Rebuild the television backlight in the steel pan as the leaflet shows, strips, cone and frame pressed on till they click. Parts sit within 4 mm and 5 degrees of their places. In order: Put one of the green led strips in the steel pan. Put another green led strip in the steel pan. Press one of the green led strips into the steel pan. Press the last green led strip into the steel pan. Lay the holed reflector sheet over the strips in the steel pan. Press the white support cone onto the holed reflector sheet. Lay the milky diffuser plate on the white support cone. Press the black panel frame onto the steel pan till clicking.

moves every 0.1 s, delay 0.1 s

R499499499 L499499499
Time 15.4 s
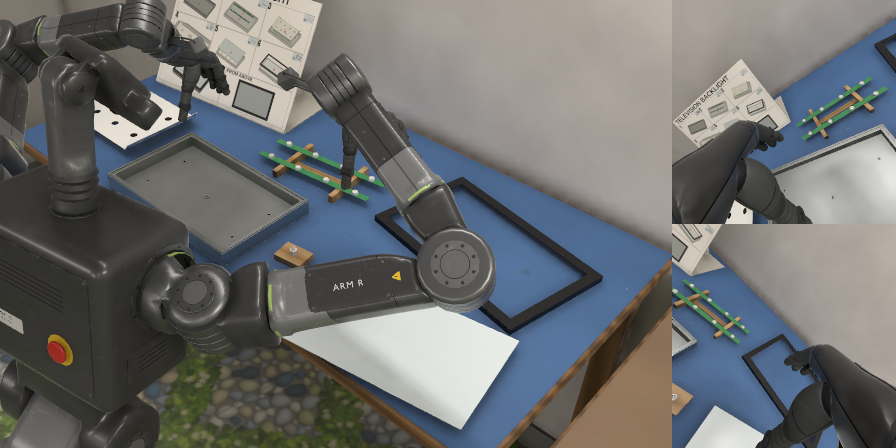C539 R512680513500600500554500584096t515488623i521606624m504606625r487607622l472604602e538664431 L438685572500600500446500416096t515512623i521394624m504394625r487393622l472396602e352661572

R499500500 L499500500
Re500497498 L499501500e498497500
R499500500e499493495 Le497494498
Re498489492 Le496490496
Re498488492 L499500499e496490496
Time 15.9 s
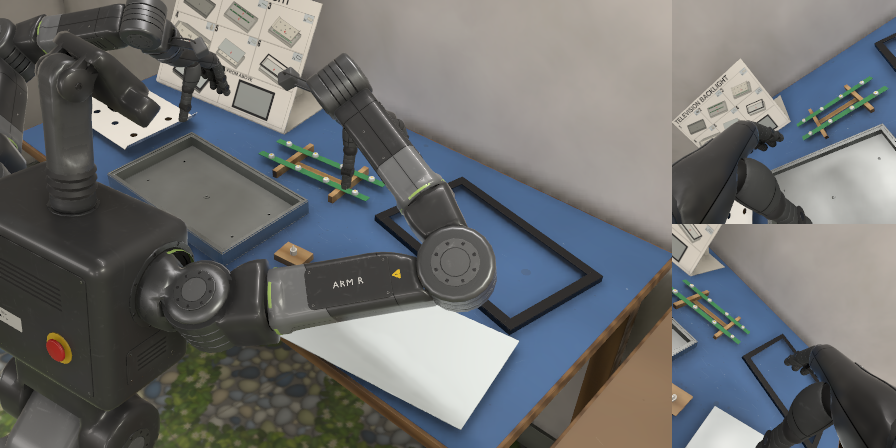C539 R512680513500600500554500584096t515488623i521606624m504606625r487607622l472604602e538661430 L438685572500600500446500416096t515512623i521394624m504394625r487393622l472396602e351659571

Re498487492 Le496488496
R499500499e498488493 L499500499e496489496
R499499499e498491495 L499500500e498492497
Re499493496 L499497500e498494498
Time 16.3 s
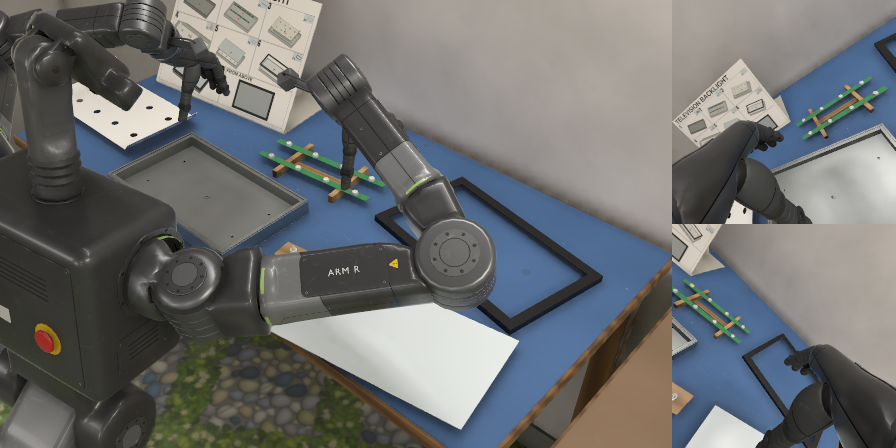C539 R512680513500600500554500584096t515488623i521606624m504606625r487607622l472604602e537657427 L438685572500600500446499416096t515512623i521394624m504394625r487393622l472396602e350655570

L499499500e500497499
hold
L499499499
hold
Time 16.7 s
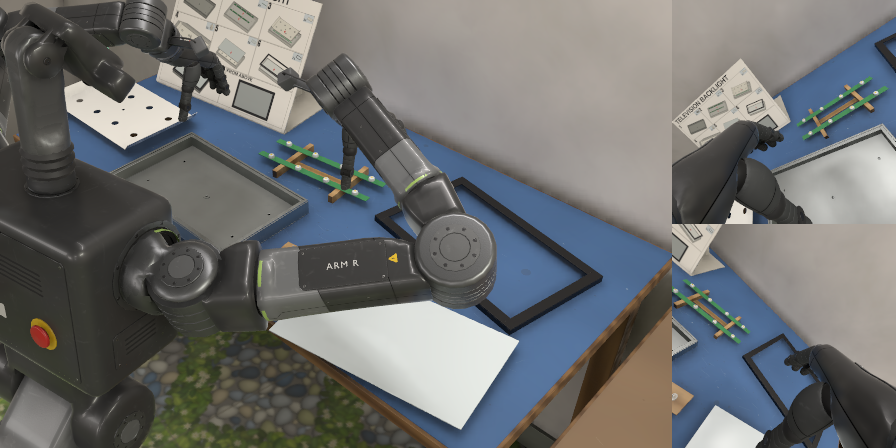C539 R512680513500600500554500584096t515488623i521606624m504606625r487607622l472604602e537655427 L438685572500600500446500416096t515512623i521394624m504394625r487393622l472396602e349653569

hold
L499498499
hold
Li498500500m500512501r500507501l500501501
Li496500500m500543488r500533498l502518507
Li495500500m501559464r502562474l505549500
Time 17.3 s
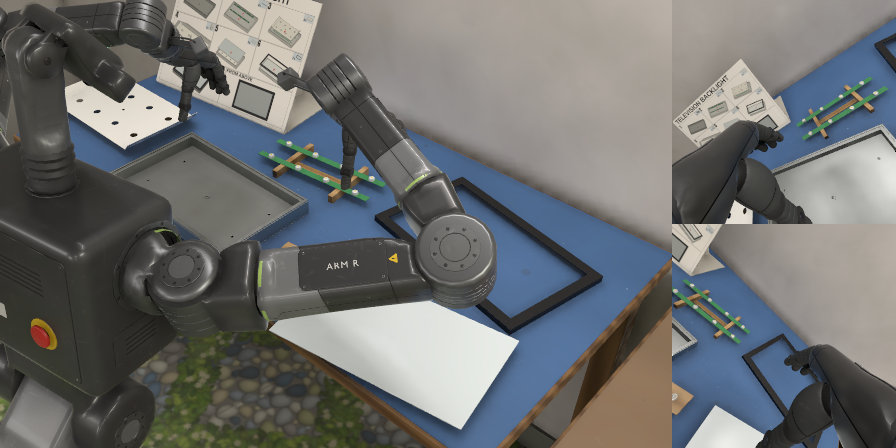C539 R512680513500600500554500584096t515488623i521606624m504606625r487607622l472604602e537655426 L438685572500600500446500416096t515512623i520394624m504400626r488397622l472397603e349653569

Lm502546454r502556453l507563474
Li498500500m502521464r503533451l505545455
Lm501505484r502508471l503518458
Lm501502493
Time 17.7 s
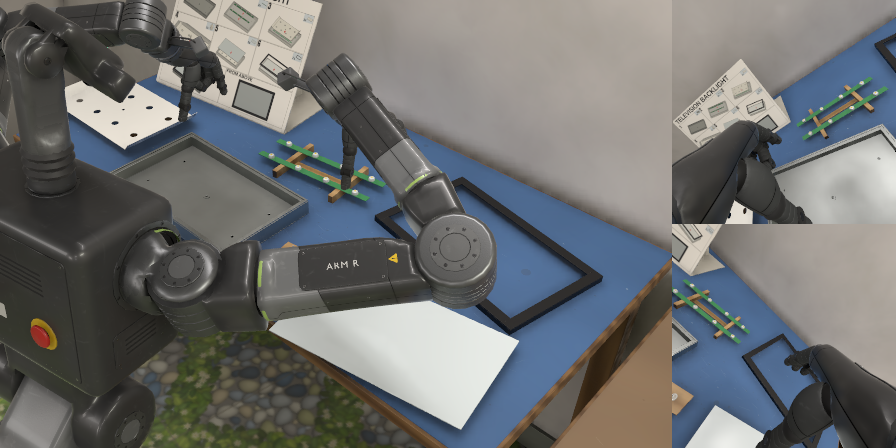C539 R512680513500600500554500584096t515488623i521606624m504606625r487607622l472604602e537655426 L438685572500600500446500416072t515512623i516395624m506456579r490460572l478462567e349653569

Lm500501495l501500496
Rm500499500 Lr500499496l501499497
Ri498500500m500488501r500494501l500499500
Ri496500500m500457488r500467498l502482507 Lr500500498l500500498
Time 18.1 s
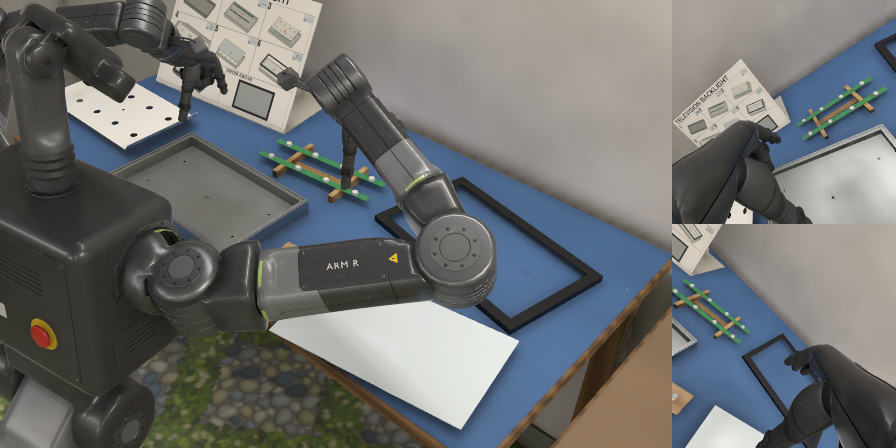C539 R512680513500600500554500584096t515488623i521606624m504604626r487606622l472604602e537655426 L438685572500600500446500416071t515512623i516395624m506457574r490460567l479461560e349653569

Ri495500500m502442464r502438474l505451500 Lr500500499l500500499
Rm502454454r502443453l507437475
Ri498500500m502478464r503467451l505454453
Rr502492471l503482460
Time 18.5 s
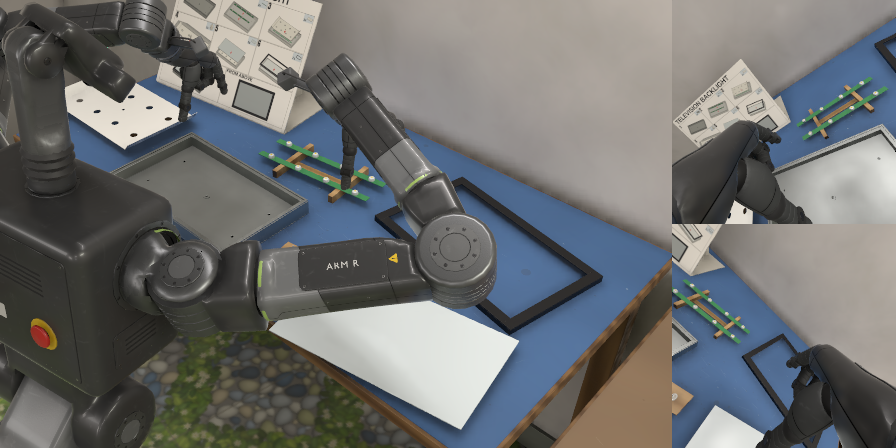C539 R512680513500600500554500584072t515488623i516604624m506546587r490542588l477545593e537655426 L438685572500600500446500416071t515512623i516395624m506457574r490460567l479461559e349653569

Rm500498493l500499479
Rm500500495l501500496
R501501500t500505501i499495501r500501496l501501496 L501501501t500495501i500504501
R505506501t500510501i499489501 L507504503t500490501i500510501
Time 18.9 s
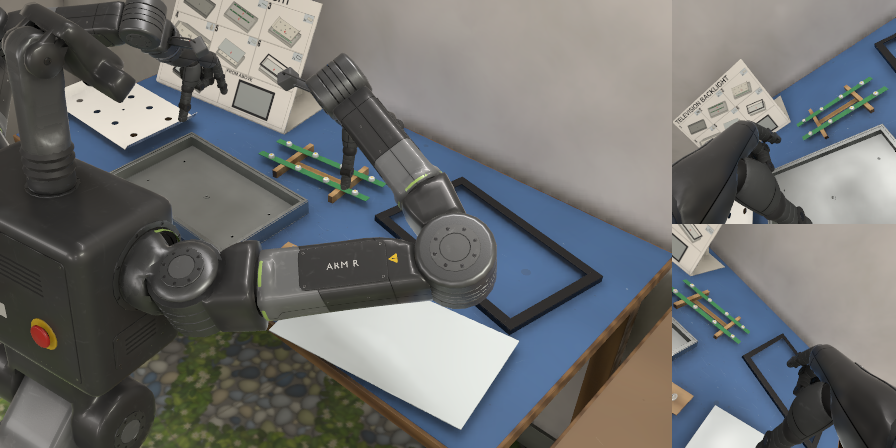C539 R512680513500600500554500584071t515488623i516605624m506543575r490539570l479538562e537655426 L438685572500600500446500416071t515512623i516395624m506457574r490460567l479461559e349653569

R511514503500501500500t500512501i500489501l500501498 L515509507499501499500t500489501i500511501
R519524506t500511499i500488496 L526515512499501498500t500489500i499513497
R525531508500501500500t500511494i500487488 L534521516499501497500t500489495i499513489
R529536509500502500500t500512487i501486483 L539524518499501497500t500488487i501514483
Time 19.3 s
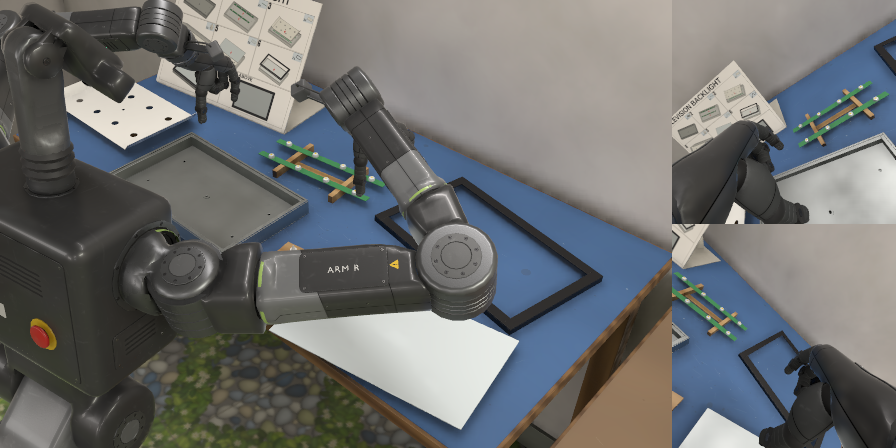C539 R520689516499600499555501584046t515504623i515586621m506544574r490540567l479539560e537660425 L449691577502600498445499416046t515497624i515413622m506457574r490460567l479461559e357657571

R531538510t500512484i501489486 L540525519499501497500t500488483i501511486
R531538510501502499500t501510487i502490493 L541526519499501497500t501491486i502510492e534512500
R530537509501502499500t501512493i501490498 L541526519499501497500t501489493i501510498
R528535508501502499500t501510497i501493500 L541525520499501497500t501489498
